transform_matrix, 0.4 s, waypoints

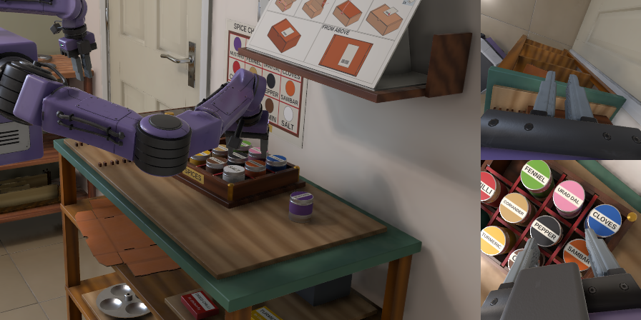R 589 -264 946, 37 39 -84, 72 -69 0, 68. L 479 395 1003, 19 7 -98, 98 8 20, 18. Base. Camera -349 -1414 1466, 59 73 -35, 79 -61 5
right matrix: 0.583 0.720 0.375 0.589 0.605 -0.694 0.392 -0.264 0.542 -0.002 -0.840 0.946; gripper: 0.068
left matrix: -0.097 0.976 0.194 0.479 0.994 0.084 0.071 0.395 0.053 0.200 -0.978 1.003; gripper: 0.018
base: 0.000 0.000 0.000

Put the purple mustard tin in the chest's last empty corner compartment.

right matrix: 0.616 0.680 0.398 0.579 0.570 -0.733 0.371 -0.447 0.544 -0.002 -0.839 0.945
left matrix: -0.097 0.976 0.195 0.479 0.994 0.084 0.072 0.395 0.054 0.200 -0.978 1.004
